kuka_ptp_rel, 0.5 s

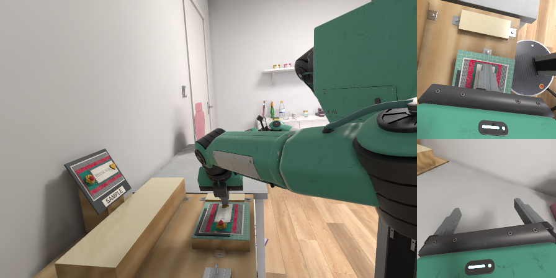R joints -33 -7 60 128 79 -50 101, 288 -540 105, 94 -17 -28, -5 -92 38, 110. L joints 66 22 -90 97 -91 59 -42, 484 -73 60, -20 -49 -85, -93 36 1, 0. Torso joints 677. Base. Camera 632 518 354, -18 -96 -19, -98 20 -7

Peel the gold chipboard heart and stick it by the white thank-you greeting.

R: PTP_REL {A1 -0.03, A2 -0.02, A3 0.02, A4 0.00, A5 0.07, A6 0.00, A7 -0.05}
L: PTP_REL {A1 5.68, A2 4.20, A3 4.19, A4 6.76, A5 4.63, A6 5.17, A7 3.25}
L: GRIP(85.3)
